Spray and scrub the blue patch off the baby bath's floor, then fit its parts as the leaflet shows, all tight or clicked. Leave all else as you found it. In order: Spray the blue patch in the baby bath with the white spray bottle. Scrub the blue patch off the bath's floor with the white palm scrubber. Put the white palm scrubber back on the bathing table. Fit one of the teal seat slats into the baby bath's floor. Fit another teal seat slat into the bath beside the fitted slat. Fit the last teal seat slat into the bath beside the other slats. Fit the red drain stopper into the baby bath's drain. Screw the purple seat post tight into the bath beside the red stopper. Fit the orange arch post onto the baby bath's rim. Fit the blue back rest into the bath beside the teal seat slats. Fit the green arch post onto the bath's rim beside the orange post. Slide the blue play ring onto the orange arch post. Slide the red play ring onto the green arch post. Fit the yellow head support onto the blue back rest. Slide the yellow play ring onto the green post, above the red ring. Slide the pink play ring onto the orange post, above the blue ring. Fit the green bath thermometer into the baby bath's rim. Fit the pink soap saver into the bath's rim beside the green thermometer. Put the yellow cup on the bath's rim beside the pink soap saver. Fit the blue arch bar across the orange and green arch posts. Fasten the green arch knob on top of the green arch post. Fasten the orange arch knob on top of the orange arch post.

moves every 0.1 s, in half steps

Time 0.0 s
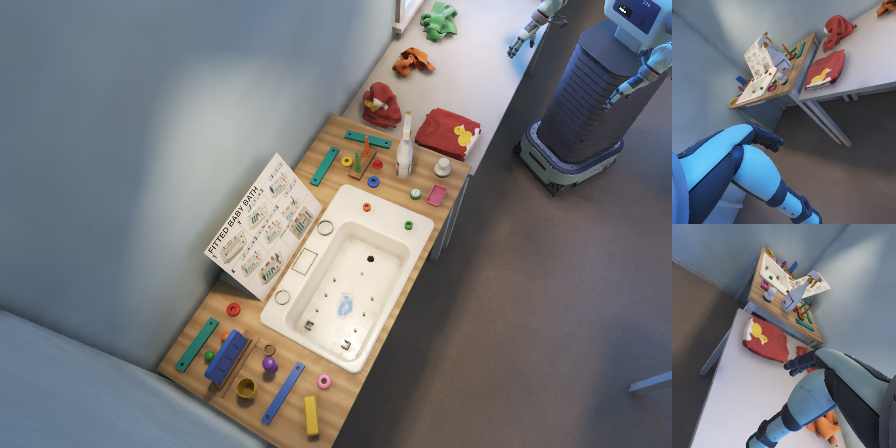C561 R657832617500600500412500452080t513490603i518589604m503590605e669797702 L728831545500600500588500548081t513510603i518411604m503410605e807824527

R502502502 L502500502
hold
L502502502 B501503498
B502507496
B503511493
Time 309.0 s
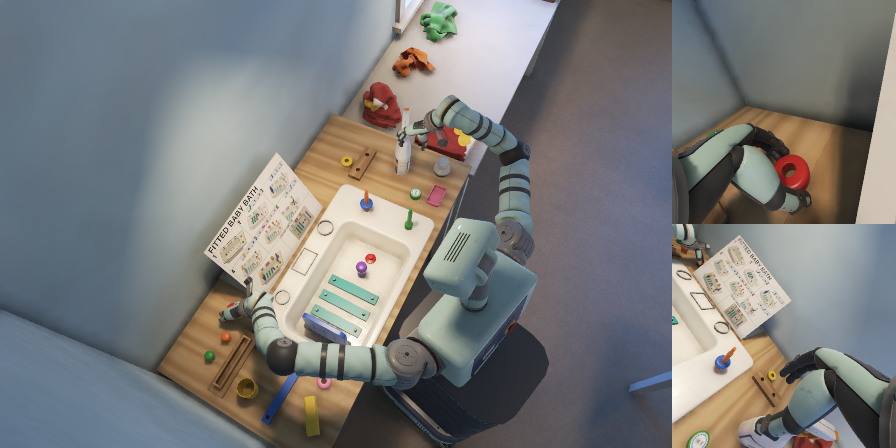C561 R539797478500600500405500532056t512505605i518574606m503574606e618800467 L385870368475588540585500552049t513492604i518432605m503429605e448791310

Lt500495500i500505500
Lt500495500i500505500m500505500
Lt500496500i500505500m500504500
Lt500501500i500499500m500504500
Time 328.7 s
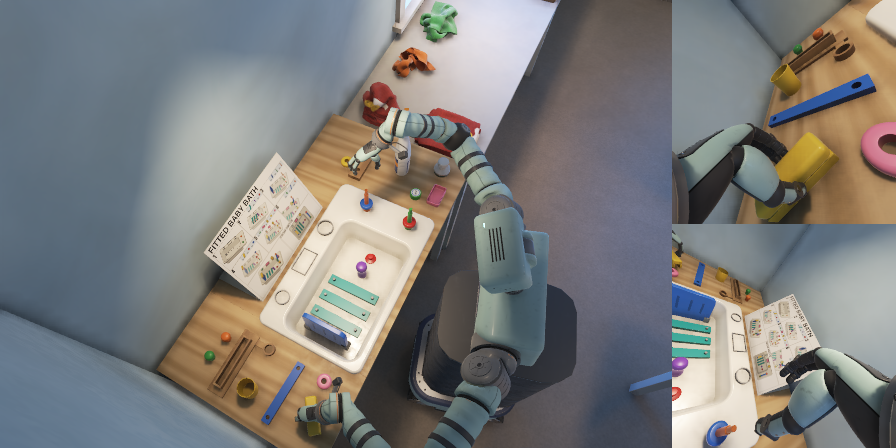C561 R501796457500600500402500480056t512505605i518574606m503574606e576800487 L456867285500600500599500514031t513483604i517441605m503440605e530795240

hold
hold
hold
hold
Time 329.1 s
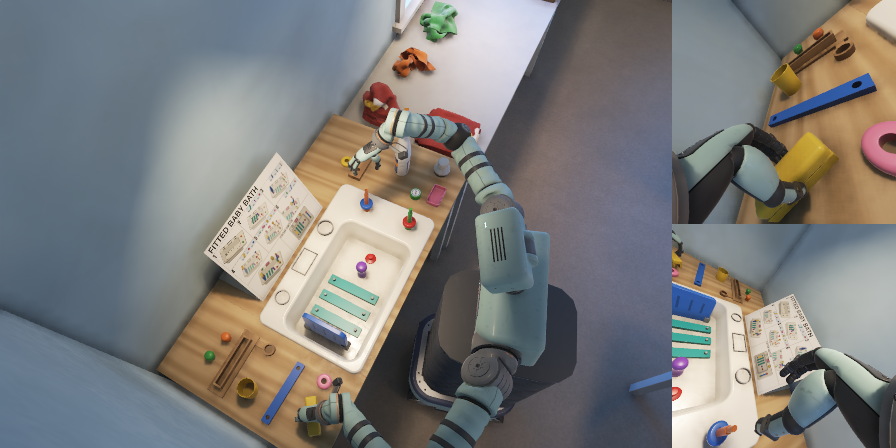C561 R502796457500600500402500480056t512505605i518574606m503574606e576800487 L456867284499600500599500514031t513483604i517441605m503440605e531797239

L501474504500506500500
L502450511500512500500
L504452519500520500500
L507462526500530500500t500478494
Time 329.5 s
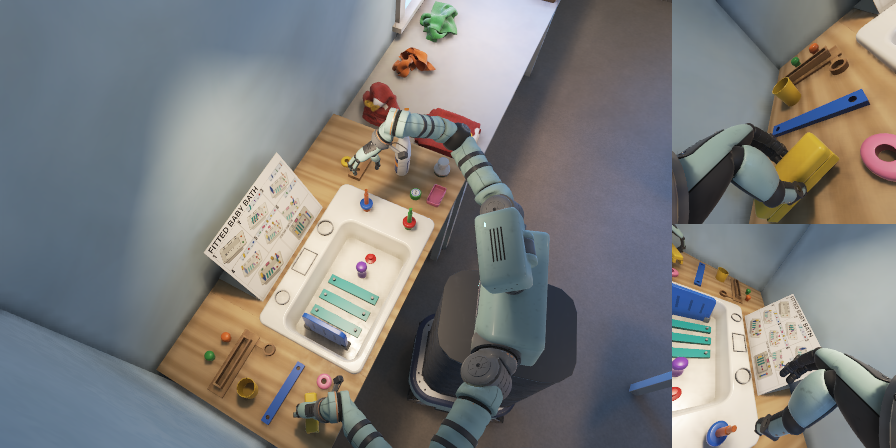C561 R501796457500600500402500480056t512505605i518574606m503574606e576799487 L456861286500600500600500507031t513483604i517441605m503440605e532793239

L504464528500536500500
L504466529500536500500
L504468529500536500500
L506468528500536500500
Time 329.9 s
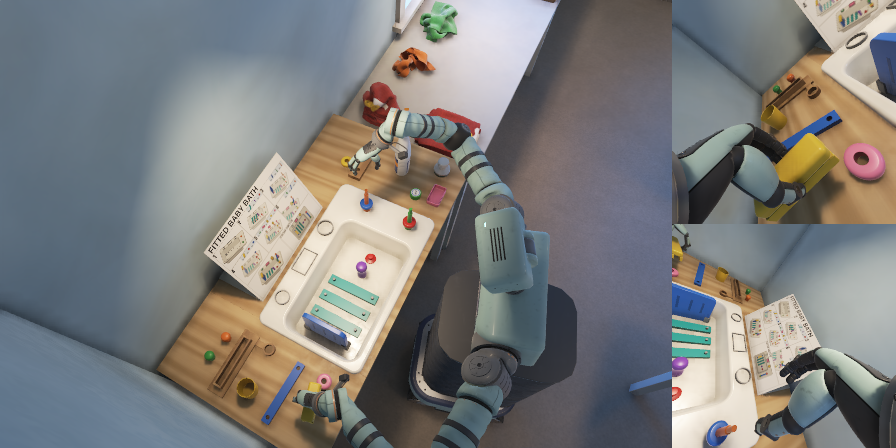C561 R501796457500600500402500480056t512505605i518574606m503574606e576799487 L457852293500600500597500477031t512483604i517441605m503440605e533790239

L506466528500536500500
L506466528500536500500
L506470530500536500500
L505472532500536500500
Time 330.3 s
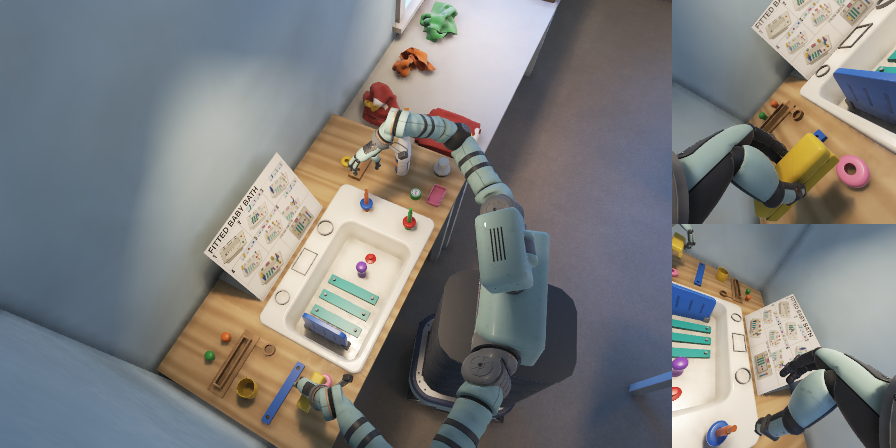C561 R502796457500600500402500480056t513505605i518574606m503574606e576799487 L458844300500600500587500451031t512483604i517441605m503440605e532789239

L505476534500536498500
L505480536500536500500
L507486536500536500500
L508492539500534500500
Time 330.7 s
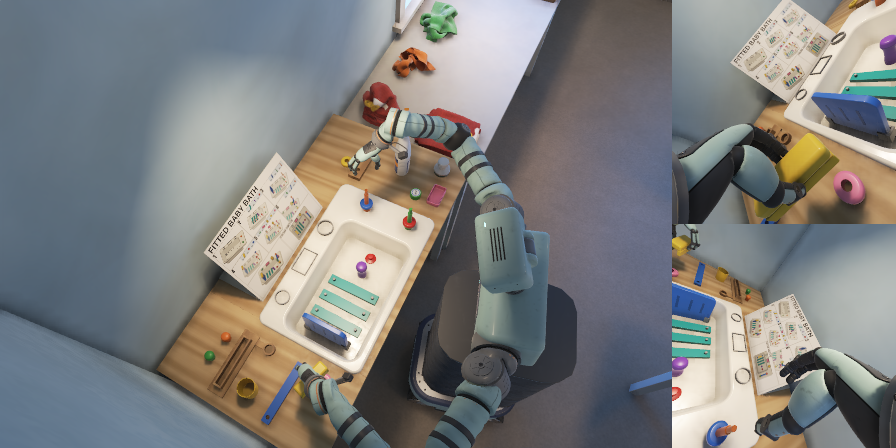C561 R501796457500600500402500480056t513505605i518574606m503574606e576799487 L459840307500600500573500431031t512483604i517441605m503440605e529790242

L506494540500534500500
L507498542500536500500
L507500544502536500500
L507500544502536500500
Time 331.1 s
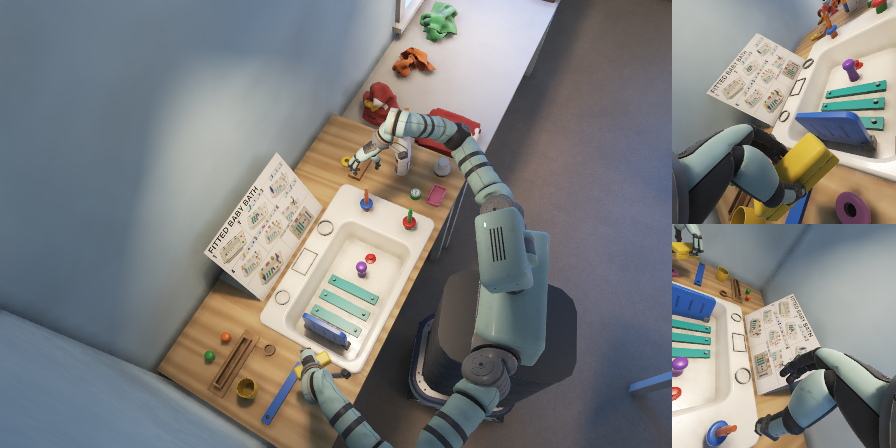C561 R501796457500600500402500480056t512505605i518574606m503574606e576799487 L460838317500600500548500412031t512483604i517441605m503440605e523793246

L507502544500536500500
L507502544500534500500
L509504543500534500500
L509508543500536500500t502478494
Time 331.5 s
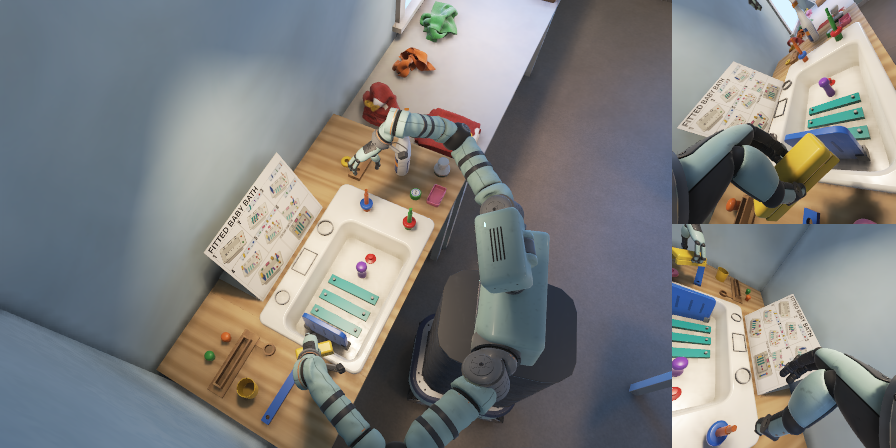C561 R501796457500600500402500480056t513505605i518574606m503574606e576799487 L461839327500600500522500403031t512483604i517441605m503440605e516798253

L508512541500536500500
L506512540500534500500
L506514540502534500500
L508518541502536502500
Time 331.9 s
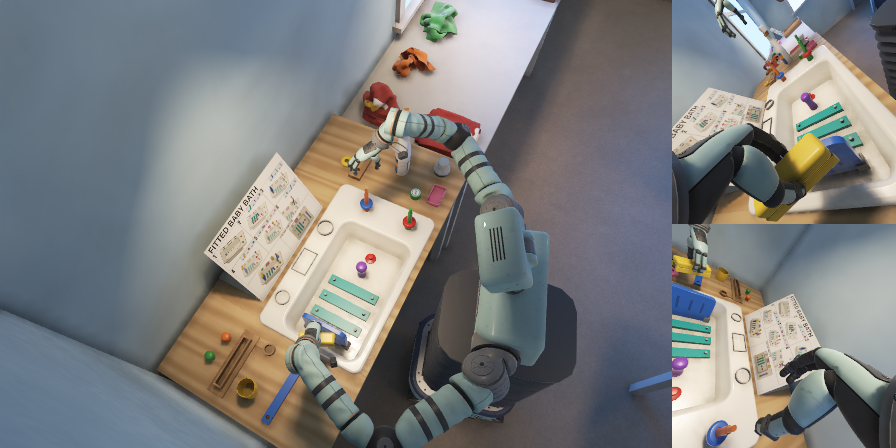C561 R501796457500600500402500480056t512505605i518574606m503574606e576799487 L462841337501600500495500400031t512483604i517441605m503440605e510802262

L508520539500536502500
L506520538500534500500
L506520538500534500500
L506520538500534500500
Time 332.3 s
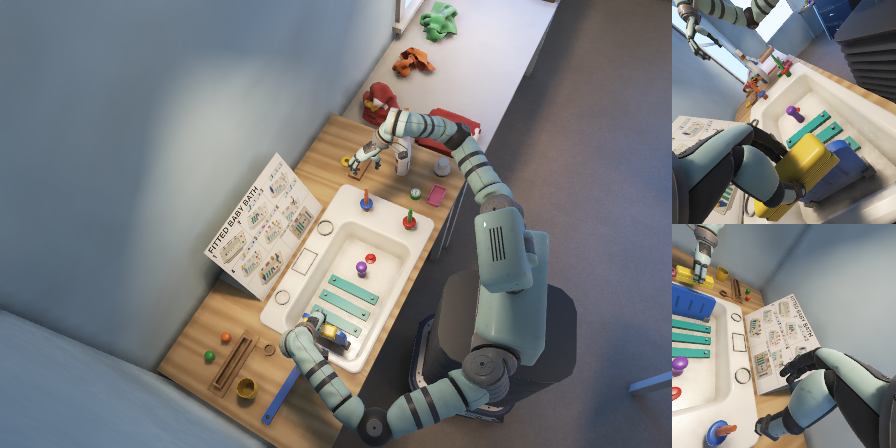C561 R501796457500600500402500480056t512505605i518574606m503574606e576799487 L463846346500600500468500405031t512483604i517441605m503440605e504806273

L505516532500528502500
L506512522500520502500
L506508509500510500500
hold
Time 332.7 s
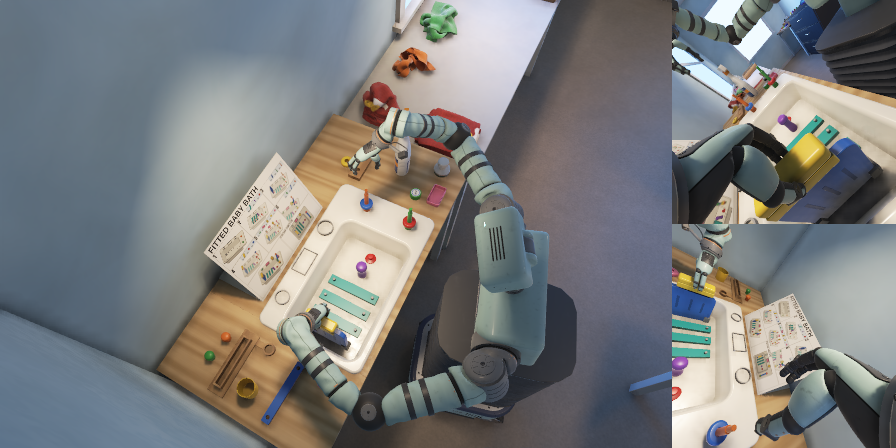C561 R501797457500600500402500480056t512505605i518574606m503574606e576799487 L464849351500600500453500412031t512483604i517441605m503440605e502808281

hold
hold
hold
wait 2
L501500496
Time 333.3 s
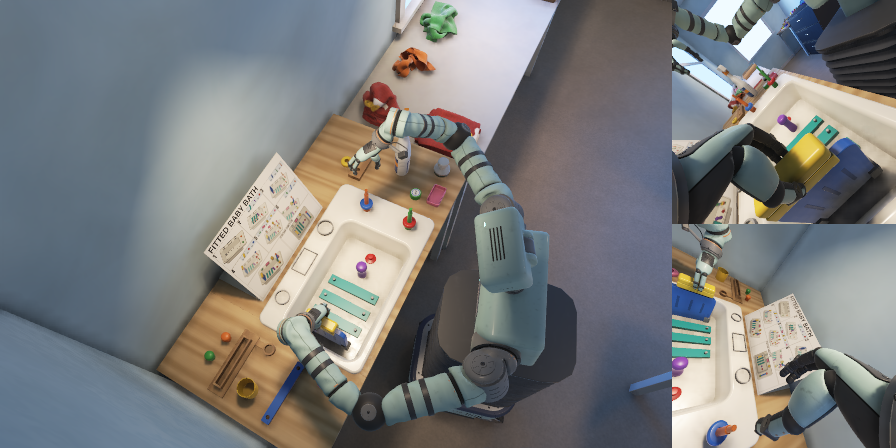C561 R502797457500600500402500480056t512505605i518574606m503574606e576799487 L464849351500600500453500412031t512483604i517441605m503440605e502808281

hold
L502500498
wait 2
L507502504489502506500
L510504508479500510500
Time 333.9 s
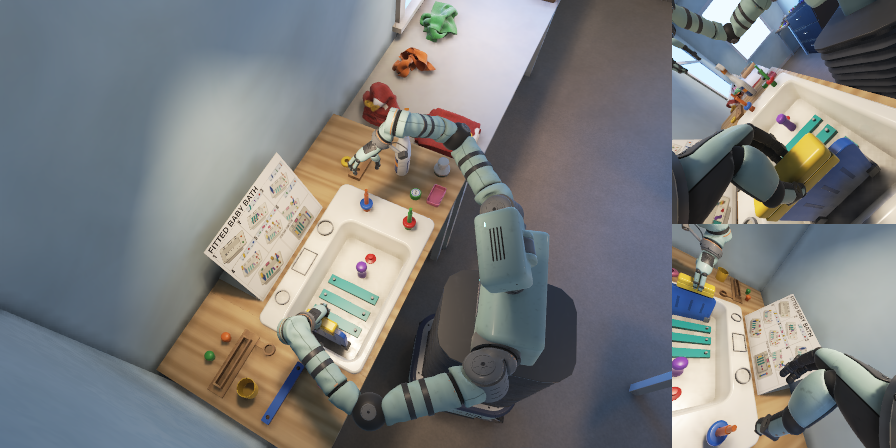C561 R501796457500600500402500480056t512505605i518574606m503574606e576799487 L464849351498600496452496412031t512483604i517441605m503440605e502807281

L512506511477500511500
L512506511475500511500
L512506509475500511500e493472525
L512506509478500509500
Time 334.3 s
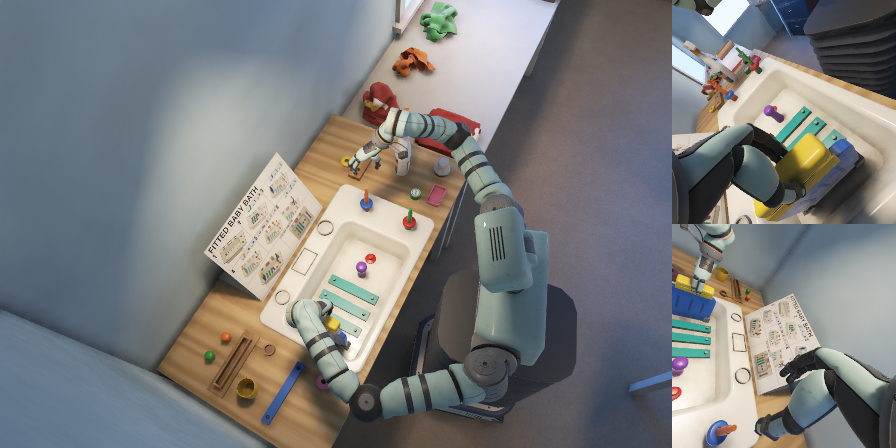C561 R502797457500600500402500480056t512505605i518574606m503574606e576799487 L466850353490597478454476415031t512483604i517441605m503440605e500803285

L507510504487498505500
L504512501
L502510498t503478494m500508498
hold
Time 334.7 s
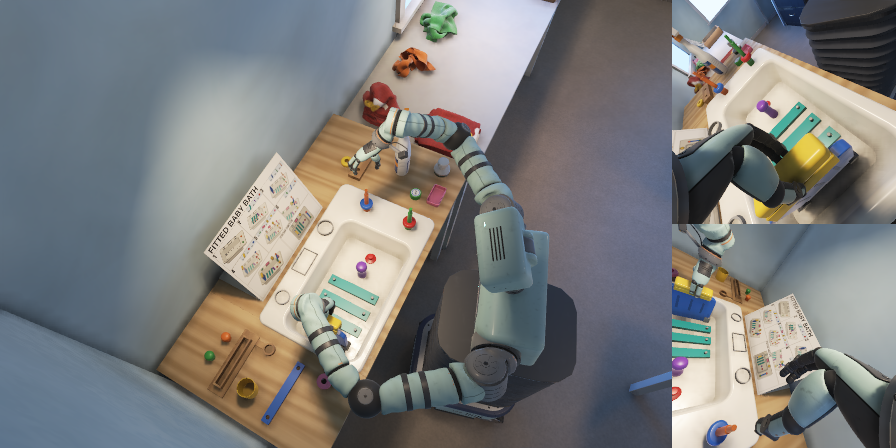C561 R502797457500600500402500480056t512505605i518574606m503574606e576799487 L467852354488595472455469416031t512483604i517441605m503440605e500802287

L500502492
L499500487
L498500489502500500500
L498502491507500497500
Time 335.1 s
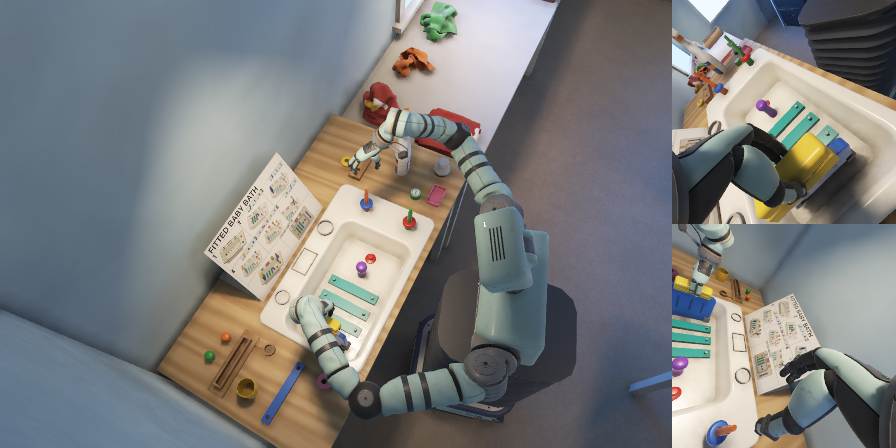C561 R502797457500600500402500480056t512505605i518574606m503574606e576799487 L466852352488595472455470416031t513483604i517441605m503440605e500802286

L496504491514500493500
L496506489521500488500
L498504491516500493500
hold
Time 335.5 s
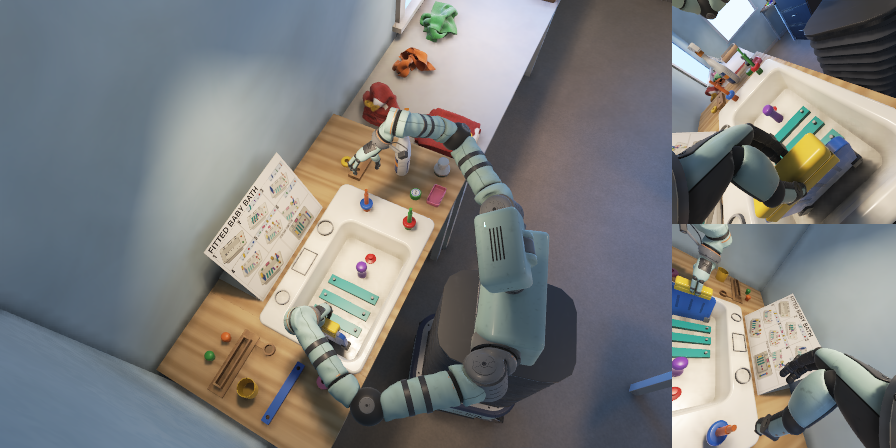C561 R501797457500600500402500480056t512505605i518574606m503574606e576799487 L465853351494598484454483413031t513483604i517441605m503440605e501806283

hold
L504502499500500500500
L502502498502500498500
L501504496514500493500
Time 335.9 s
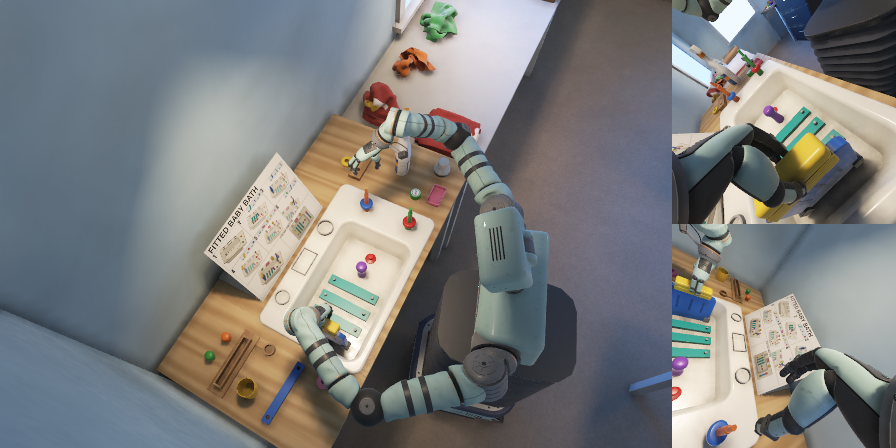C561 R502797457500600500402500480056t512505605i518574606m503574606e576799487 L465853351494599485453484413031t513483604i517441605m503440605e501806283

L500508492523500487500
L499510494521500488500
L502508498511500494500
L504504501505500497500t501478494
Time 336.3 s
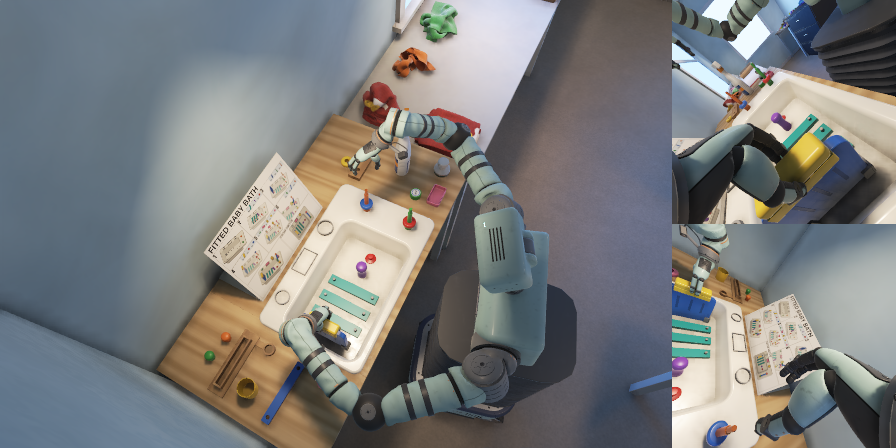C561 R501797457500600500402500480056t512505605i518574606m503574606e576799487 L465854351502600498452499412031t513483604i517441605m503440605e502811281

hold
hold
hold
L502502498t502473492i500518495m501510497
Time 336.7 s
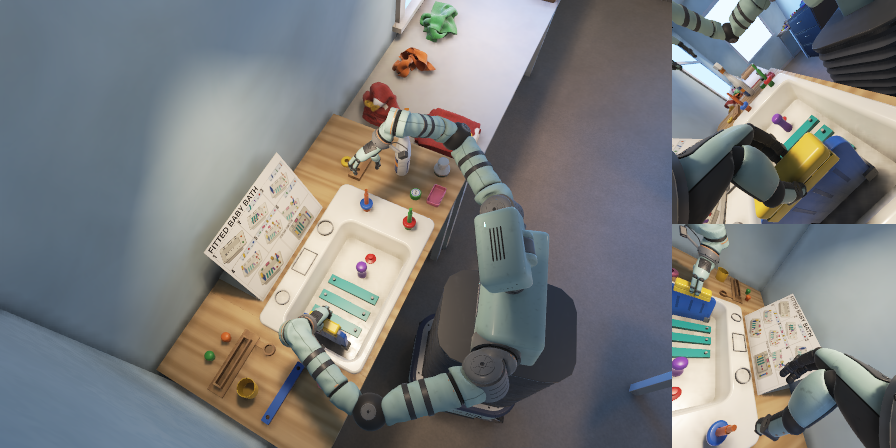C561 R502796457500600500402500480056t512505605i518574606m503574606e576799487 L465854351503600499452500412031t513483604i517441605m503440605e502811281

L502508498t504460482i500527489m501515494
L502514498t505455477i499531486m501517493
L502514498t506453475i500532485m501519493
L502518498
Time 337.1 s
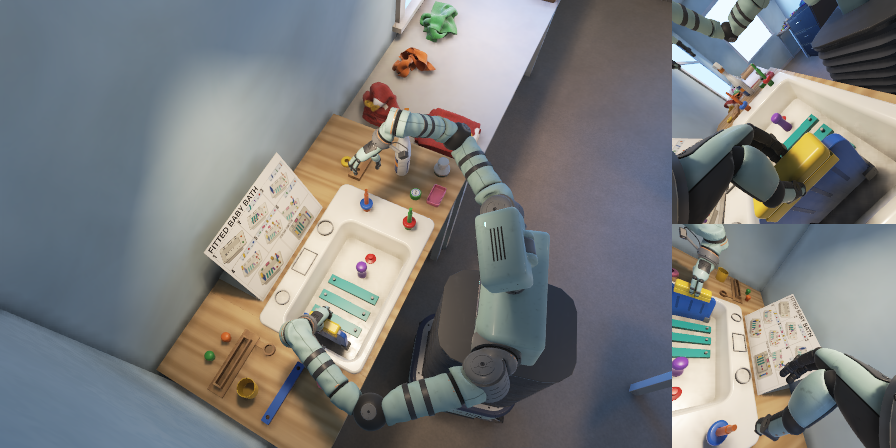C561 R502796457500600500402500480056t512505605i518574606m503574606e576799487 L466855351502600499453500412029t513483604i518441605m503441605e502811281

L502524498
L503526497
L501528496
L501530496
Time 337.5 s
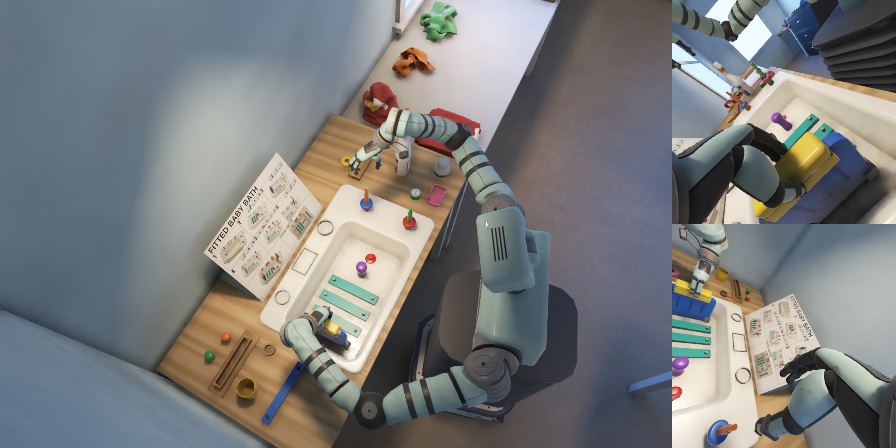C561 R502796457500600500402499480056t512505605i518574606m503574606e576800487 L465856351502600500453501412029t513483604i518442605m504441605e502812281

L503530497
hold
L501530494
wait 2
R495510505500510502500t500498500i500502500m500502500 L501520494
R492522517497520503500 L501512494t504462484i499524491m500514495
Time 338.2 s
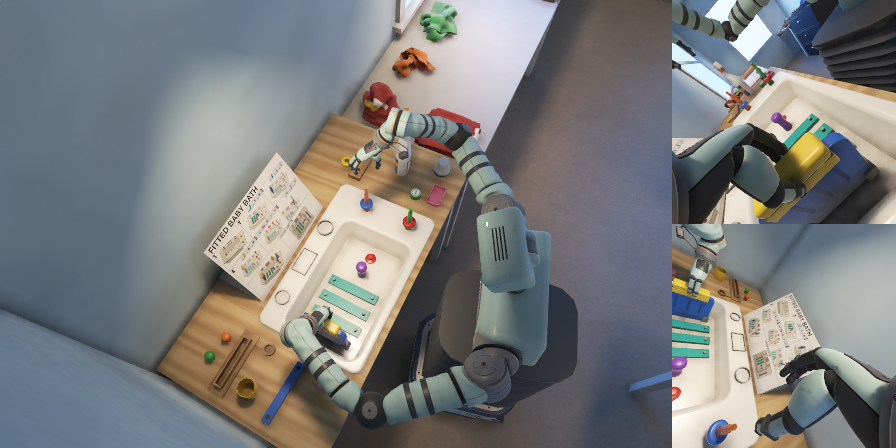C561 R502797458499600500402499481056t512505605i518574606m503574606e576800487 L466856351502600500453501412029t513483604i518442605m504441605e502812282

R493528525495526505500 L501510496t501486497i499509498m500505499
R492532529494532507500 L503510497t500501500i499500500m500499500
R493534531496534509500e516526503 Li498499500
R493534531496534509500 Lt499501500i499498500m500498500
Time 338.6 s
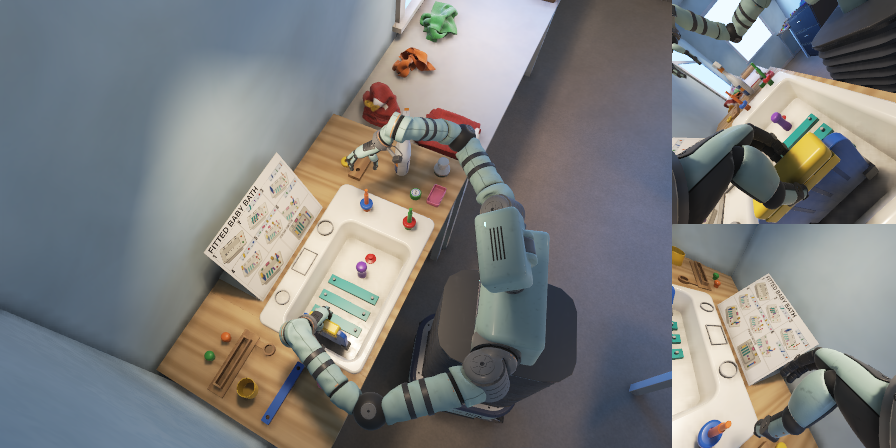C561 R499803464494600496400495503060t512503605i518576606m503576606e581805489 L465856351502600499453500412033t513486605i519441605m504441605e502812281

R491536531494536507500 Lt500501500i500498500m500498500
R493538531494536507500 L502500498t500505499i499494500m500494500
R493538531496534507500 L502478498t500509499i499487500m500489500
R493536531496534507500 L507456504t500506500i499490500m500492500
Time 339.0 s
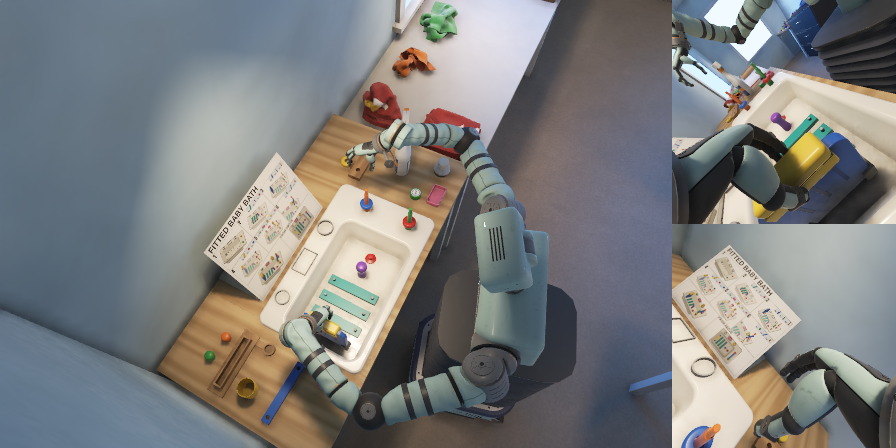C561 R497811471487599494405490530060t512503605i518576606m503576606e585809490 L465856351503600499452500412040t513489604i518437605m504437605e502811281

R493536531494534509500 L521448519t500502500i500495500
R493536531494534509500 L537446537502500502500
R493536533494536507500e497522497 L548452551t500498500i500501500
R493538531496536507500 L553462558
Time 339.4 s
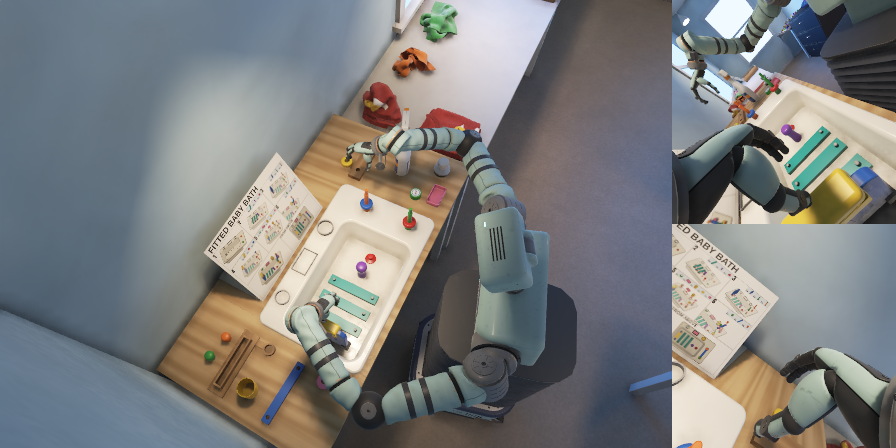C561 R494820480479598494419486557060t512503605i518576606m503576606e587813490 L472843359501600499453500412051t513493604i518429605m504430605e501806282

R491538531496536507500 L548472553500500500500
R491536533494534507500 L538478541
R491536531494534507500 L522490521502500500500
R494536529496536507500 L507498504
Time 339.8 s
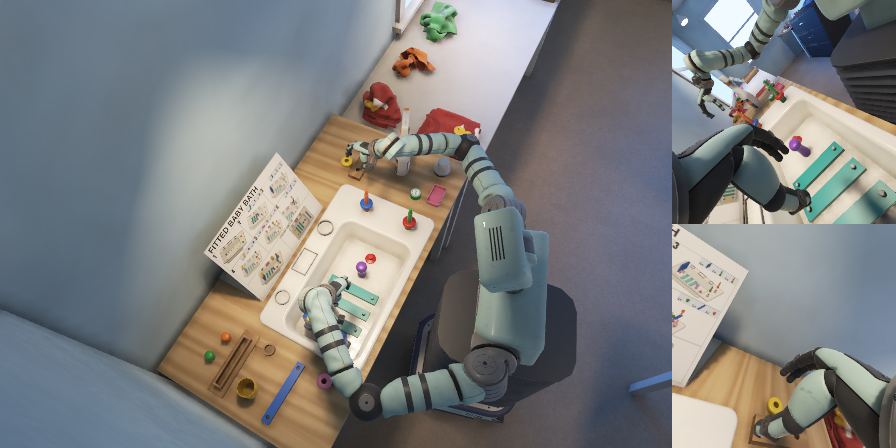C561 R492828488472596497439485578060t512503605i518576606m503576606e586817489 L480838368500600499453500412050t513492604i518430605m504430605e500803285

R492536529496534507500
R492536529496534509500
R491536531496536509500
R491536531494536507500
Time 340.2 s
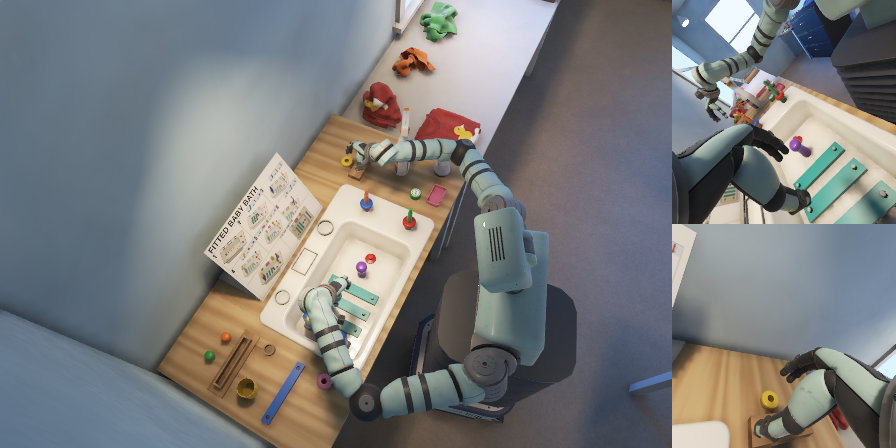C561 R490835494467594501460485590060t512503605i518576606m503576606e584822487 L480838368501600500453500412050t513492604i518430605m504430605e500803285

R492536529494534507500
R492536529496534507500
R492536529496534507500
R492534529494534509500
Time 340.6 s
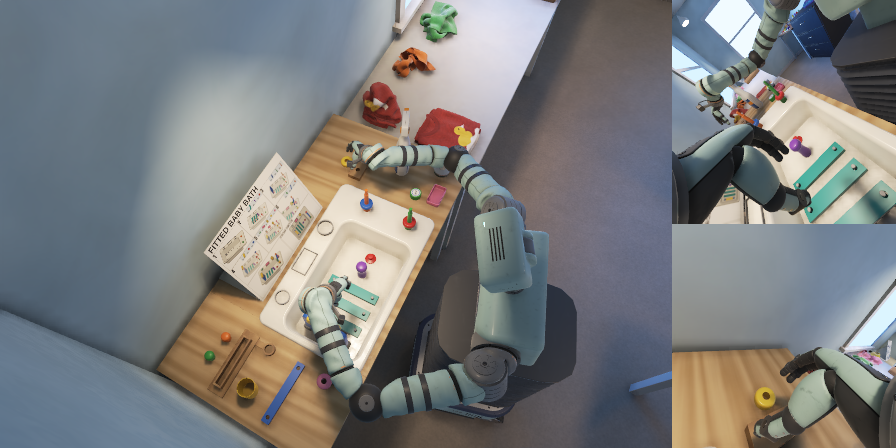C561 R487844502462592507489488599060t512503605i518576606m503576606e579827484 L480838368501600500453500412050t513492604i518430605m504430605e500803285

R491536531494536509500
R491536531496536507500
R492536529496534507500
R492534529496534507500
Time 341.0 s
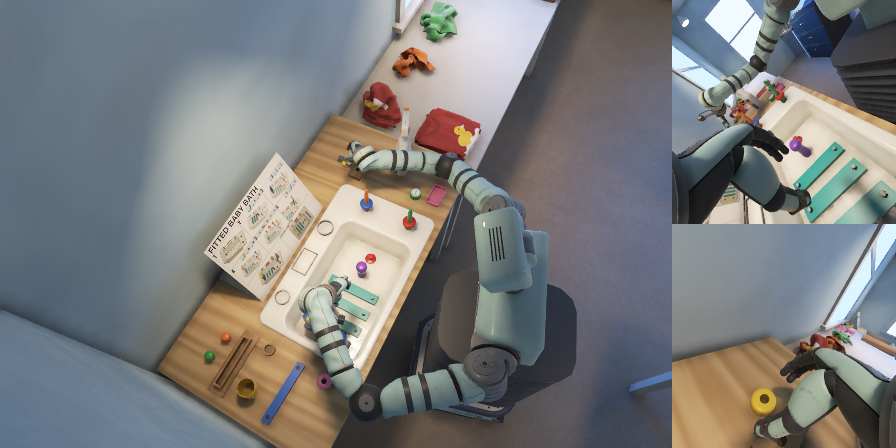C561 R484852510459590513517493598060t512503605i518576606m503576606e572831479 L480838368501600500453500412050t513492604i518430605m504430605e500803285

R491536531494536507500
R492534529494534507500
R493530525496530507500
R496524520499524506500
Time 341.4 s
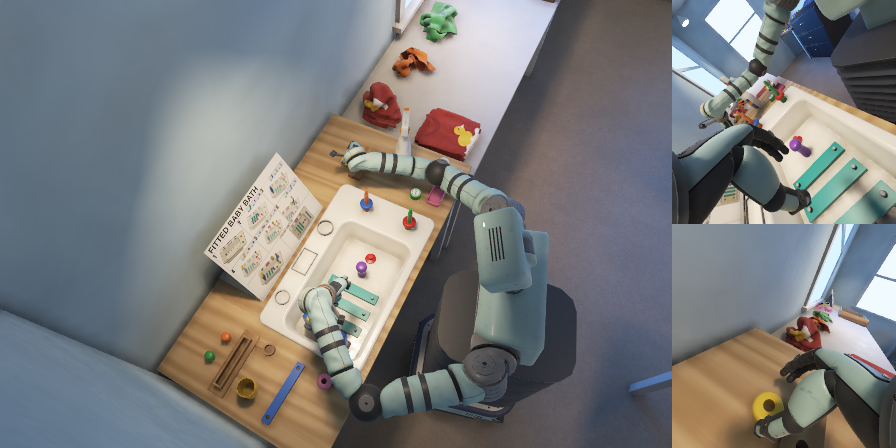C561 R482859517459589520542499591060t512503605i518576606m503576606e564832474 L480838368501600500453500412050t513492604i518430605m504430605e500803285

R500514510499514504500
hold
hold
hold
hold
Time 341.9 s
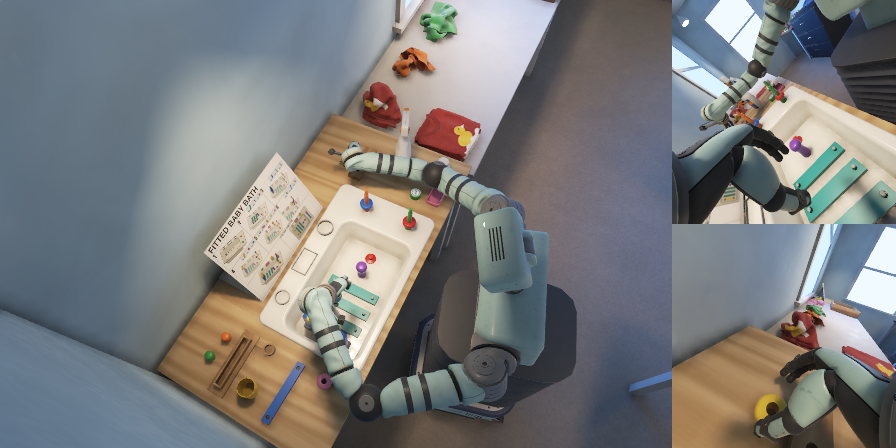C561 R482861519459588522548500588060t512503605i518576606m503576606e562832473 L480838368501600500453500412050t513492604i518430605m504430605e500803285

R503520497
R505540497t500501500i500499500m500497500
R504544499500498500500t500503500i500497500m500495500
R504538499
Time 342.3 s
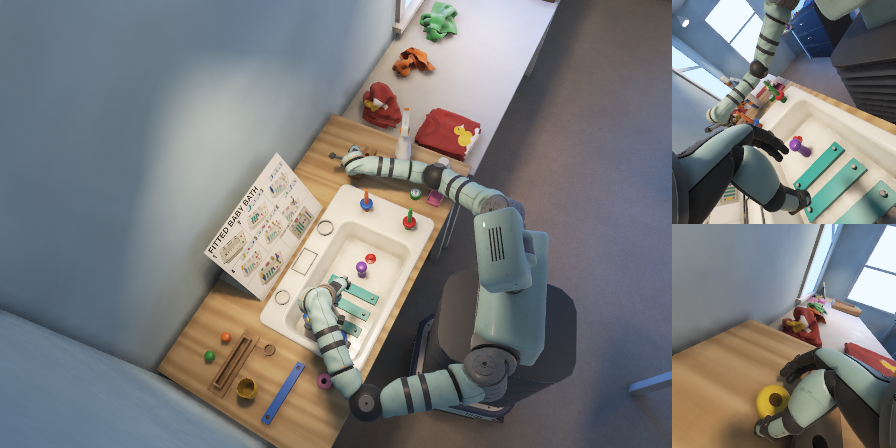C561 R482867519459588522547500588059t512503605i518575606m503575606e563835472 L480838368501600500453500412050t513492604i518430605m504430605e500803285

R505522497t500503500i500497500m500495500
Rt500503500i500497500m500495500
Rt500503500i500497500m500495500
Rt500503500i500497500m500495500
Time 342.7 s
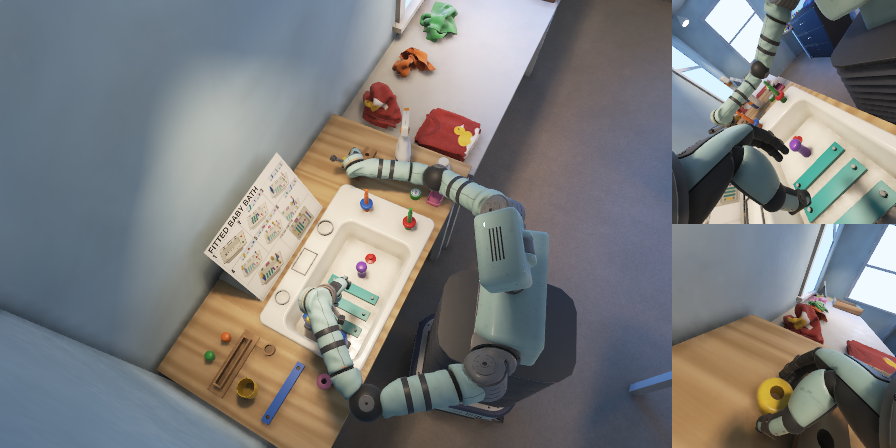C561 R482871519459588522547500588050t513507605i518571606m503568606e563836472 L480838368501600500453500412050t513492604i518430605m504430605e500803285

Rt500503500i500496500m500494500
Rt500503500i500496500m500494500
Rt500504500i500496500m500494500
Rt500504500i500495500m500494500
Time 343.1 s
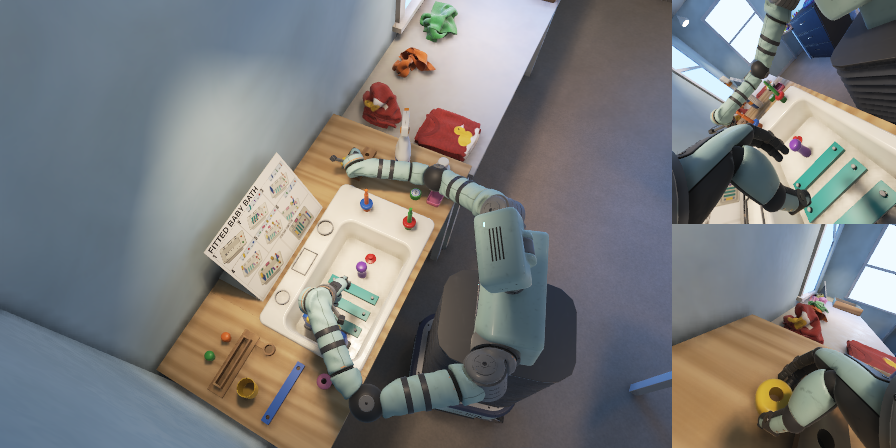C561 R482871519459588522547500588042t513510605i518567606m504562606e563836472 L480838368501600500453500412050t513492604i518430605m504430605e500803285

Rt500499500i500495500m500499500
Ri500494500
Ri500493499m500500499
Rt500507499i500497499m500496499
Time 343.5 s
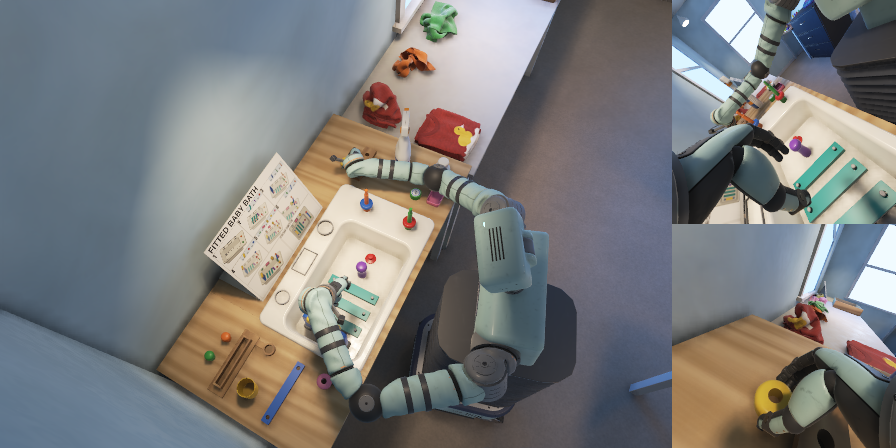C561 R482870519459588522547500588040t513508605i518562606m504561606e563836472 L480838368501600500453500412050t513492604i518430605m504430605e500803285

Rt501513499i500495499m500495499
Rt501518498i500494499m500494499
Rt501516498i500492498
R502498498t501516498i499490498m500493498
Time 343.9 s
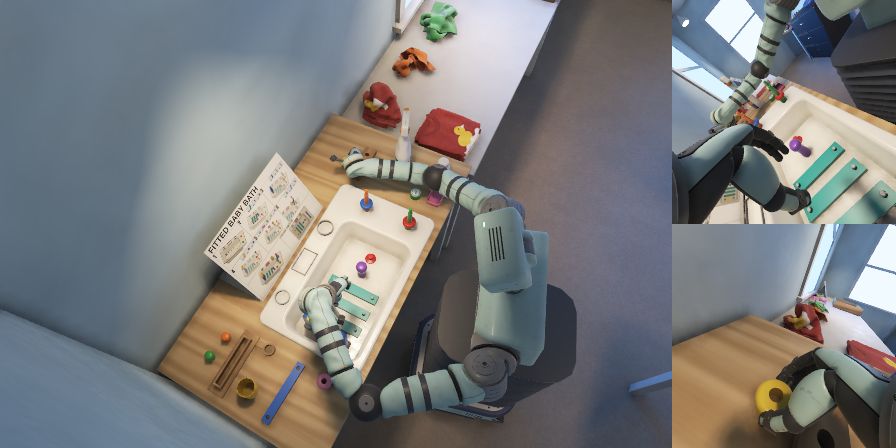C561 R482870519459588522547500588037t513511605i518562606m503560606e563836472 L480838368501600500453500412050t513492604i518430605m504430605e500803285

Rt501515498
hold
hold
R506476493502496500500e506490509
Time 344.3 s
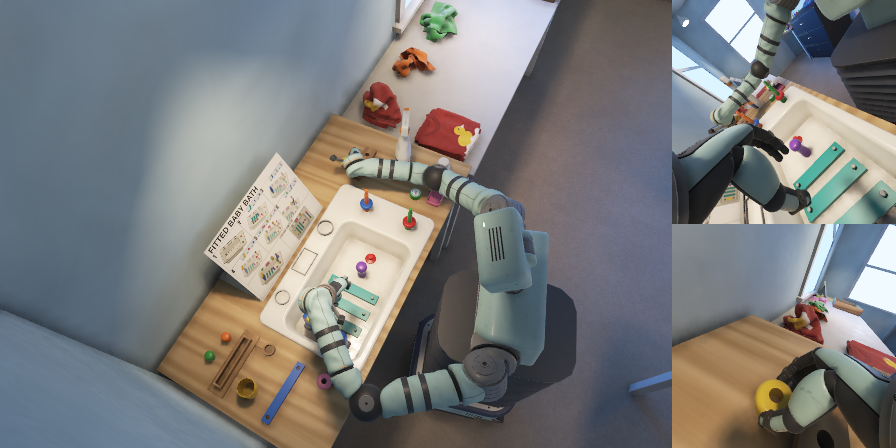C561 R482870519459588522547500588036t513511605i517561605m503559606e563836472 L480838368501600500453500412050t513492604i518430605m504430605e500803285

R512456484502488500500
R520462474500478500500
R526476467498470500500
R529484461498464500500
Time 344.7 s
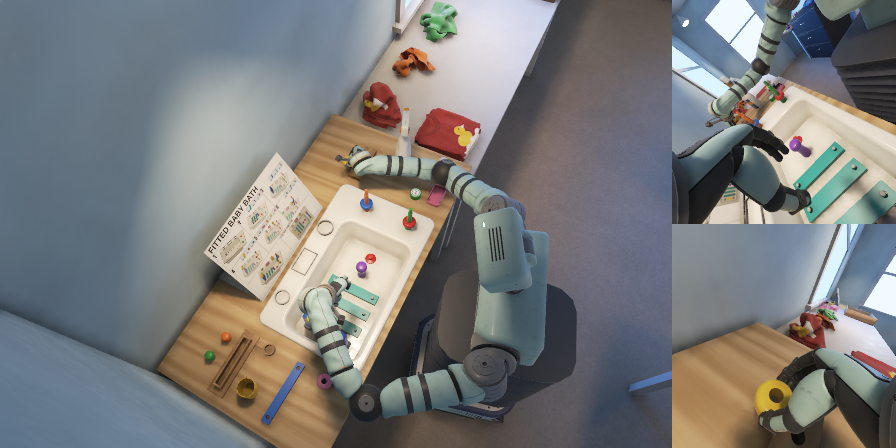C561 R486862513456588516532500595036t513511605i517561605m503559606e572835477 L480838368501600500453500412050t513492604i518430605m504430605e500803285

R529484459500464500500
R529484459500464500500
R529484459500464500500e554482526
R529484461500464500500
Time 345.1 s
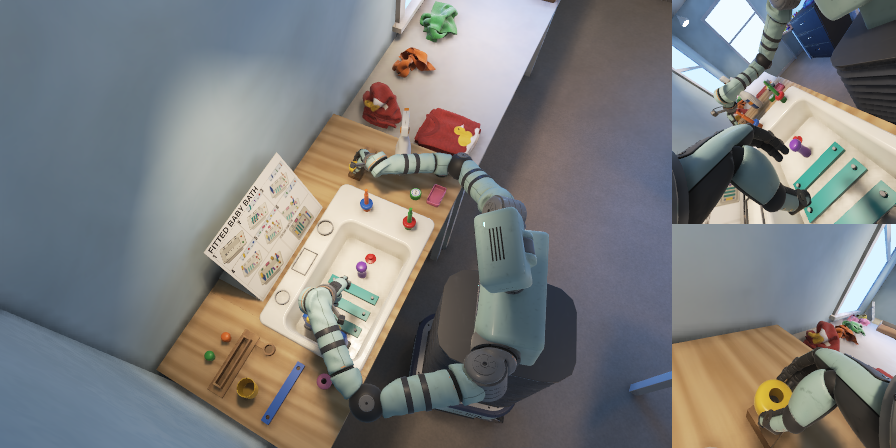C561 R492859504453588503505499600036t513511605i517561605m503559606e586834483 L480838368501600500453500412050t513492604i518430605m504430605e500803285

R529484461498462500500
R529484461498462500500
R527484461498464500500
R527484459498464500500
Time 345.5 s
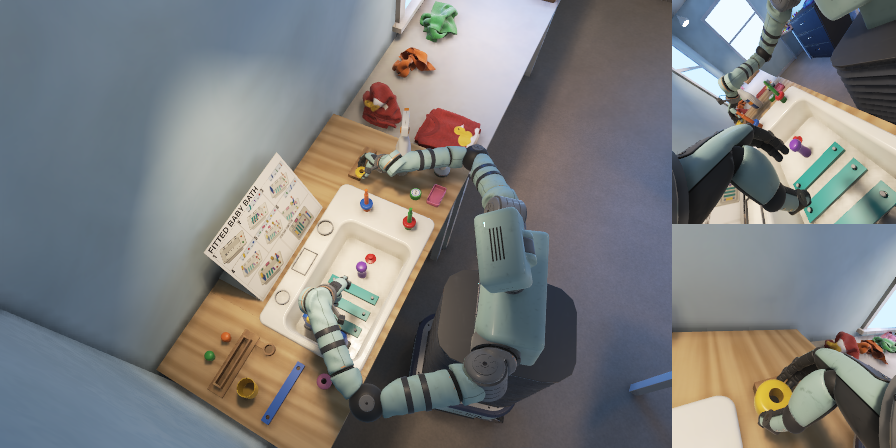C561 R497855496454588492480499598036t513511605i517561605m503559606e597829487 L480838368501600500453500412050t513492604i518430605m504430605e500803285

R527484459500464500500
R527484461500464500500
R527484461498464500500
R527482461498464500500
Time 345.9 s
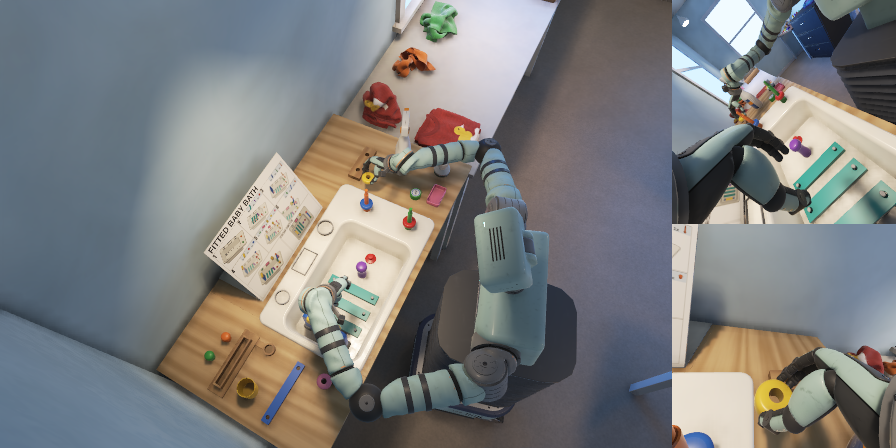C561 R504851486459588478451500587036t513511605i517561605m503559606e607823489 L480838368501600500453500412050t513492604i518430605m504430605e500803285

R527482461500464500500
R527484459500464500500t500515498
R527484459500464500500
R527484461500464500500
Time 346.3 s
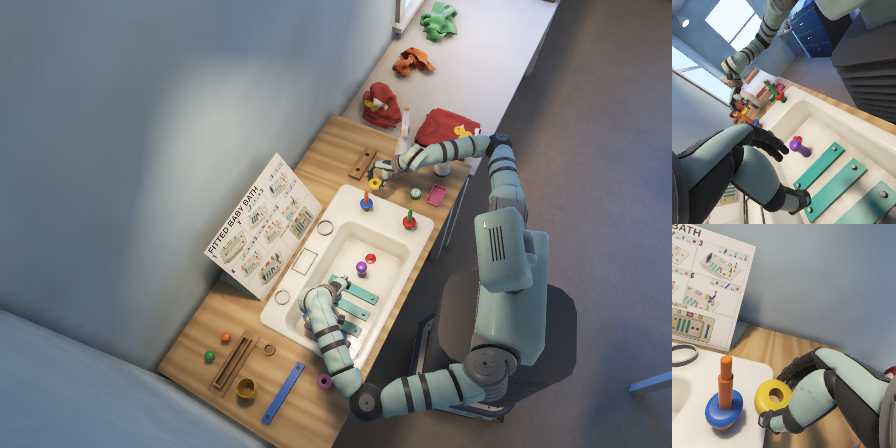C561 R510847477467589468429499571036t513511605i517561605m503559606e614818490 L480838368501600500453500412050t513492604i518430605m504430605e500803285

R527484461498464500500
R527484459498464500500
R527484459500464500500
R525484458500464500500e506494499
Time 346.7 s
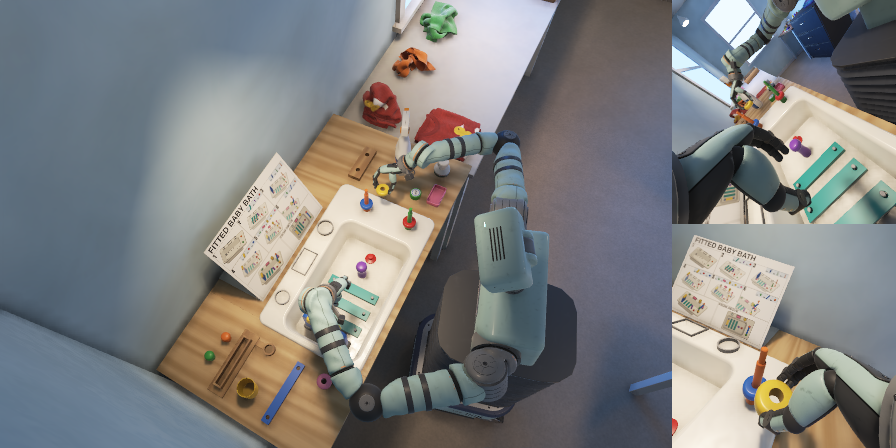C561 R516843468477589460412499548036t513511605i517561605m503559606e619815490 L480838368501600500453500412050t513492604i518430605m504430605e500803285

R525484458500464500500e504500499
R527484459500464500500e502502498
R527484459498464498500
R525484458498464498500
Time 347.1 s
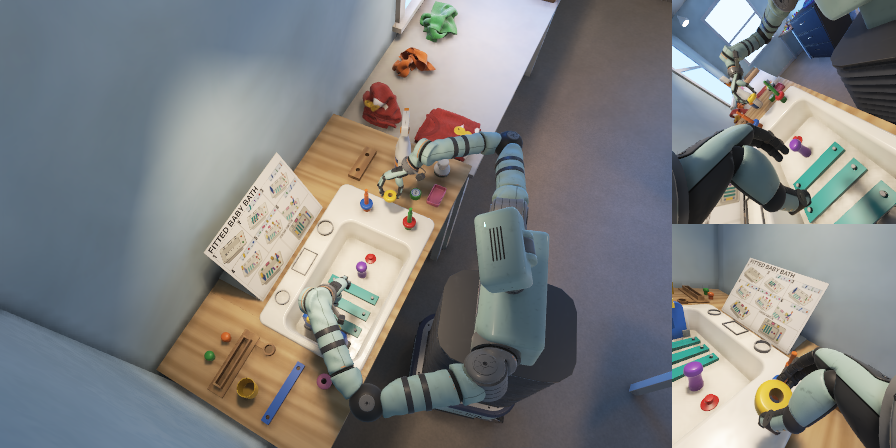C561 R522840459489589455403500522036t513511605i517561605m503559606e621815489 L480838368501600500453500412050t513492604i518430605m504430605e500803285

R525482458500464500500
R526482456500464500500
R526484456500464500500
R527484459500464500500
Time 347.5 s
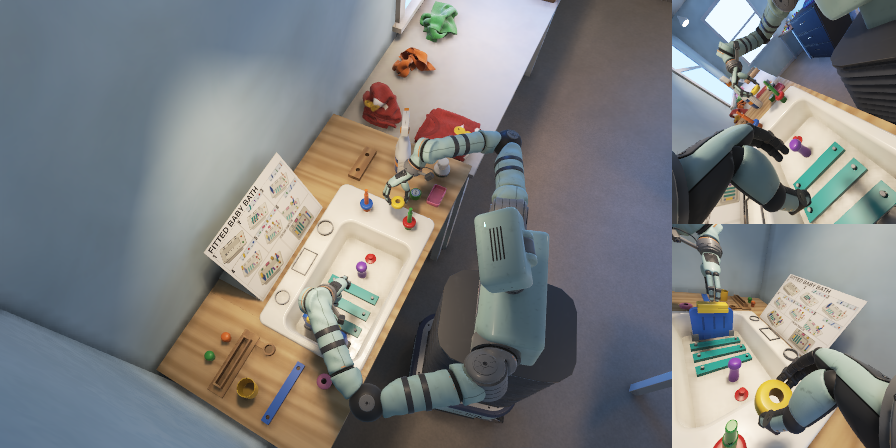C561 R527836450502589454400500495036t513511605i517561605m503559606e619814490 L480838368501600500453500412050t513492604i518430605m504430605e500803285

R525484460498464500500
R522488466498472498500
R516492475500480498500
R509496486500488500500
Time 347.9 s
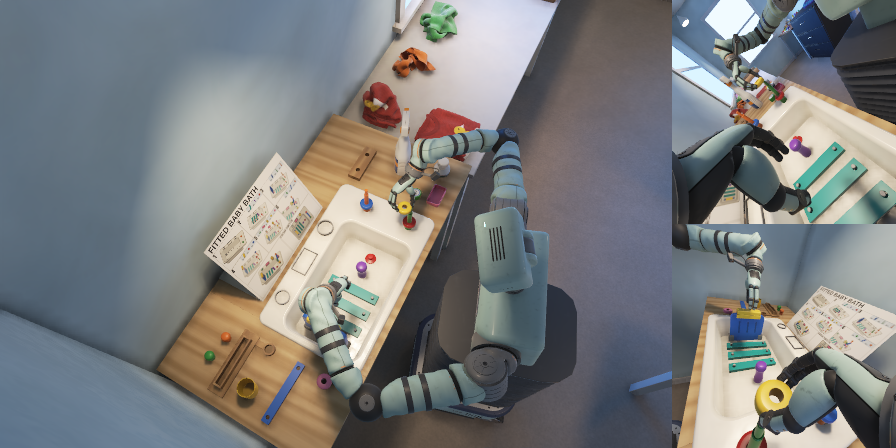C561 R532833443513589455404500473036t513511605i517561605m503559606e617813490 L480838368501600500453500412050t513492604i518430605m504430605e500803285

hold
hold
hold
hold
R518502502502500500500
